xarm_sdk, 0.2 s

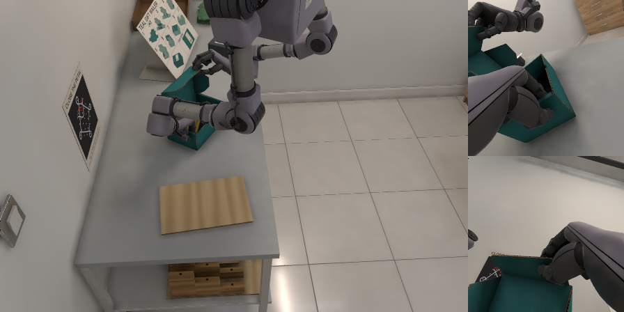R 338 -65 246, 60 77 -21, 33 0 94, 1, tips 15 37 124, 21 54 124, 5 52 124, -12 43 55, -28 40 50. L 290 98 62, 1 -21 -98, 1 98 -21, 3, tips 14 -37 124, 21 -55 126, 5 -56 125, -12 -43 55, -28 -40 50. Base. Camera -367 1013 1110, 32 -62 -72, -90 -44 -2
right.set_servo_cartesian([338.5, -64.5, 246.2, 102.9, -14.9, 138.5])
right.set_gripper_position(7)
right.move_thumb(14.8, 37.3, 123.7)
right.move_index(21.0, 53.8, 124.0)
right.move_middle(5.0, 52.5, 124.1)
right.move_ring(-11.8, 42.8, 55.3)
right.move_little(-27.7, 40.1, 50.5)
left.set_servo_cartesian([290.2, 97.8, 61.9, -167.7, 0.6, 179.6])
left.set_gripper_position(26)
left.move_thumb(14.0, -37.3, 123.6)
left.move_index(21.1, -54.6, 126.1)
left.move_middle(5.0, -55.8, 125.0)
left.move_ring(-11.8, -43.5, 55.5)
left.move_little(-27.7, -40.0, 50.5)
base.move(0.0, 0.0, 0.0)

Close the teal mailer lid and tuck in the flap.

right.set_servo_cartesian([337.8, -64.4, 245.8, 102.8, -15.0, 138.5])
right.set_gripper_position(15)
right.move_thumb(14.8, 36.4, 123.7)
right.move_index(21.0, 54.8, 124.0)
right.move_middle(5.0, 52.1, 123.5)
right.move_ring(-11.7, 42.9, 55.3)
right.move_little(-27.5, 40.1, 50.4)
left.set_servo_cartesian([289.0, 98.1, 53.0, -167.9, -0.1, 179.8])
left.set_gripper_position(0)
left.move_thumb(21.3, -75.5, 102.9)
left.move_index(19.0, -31.2, 114.9)
left.move_middle(5.0, -36.6, 114.2)
left.move_ring(-11.6, -43.6, 55.5)
left.move_little(-27.3, -39.3, 50.9)
base.move(-0.1, -0.1, 0.0)
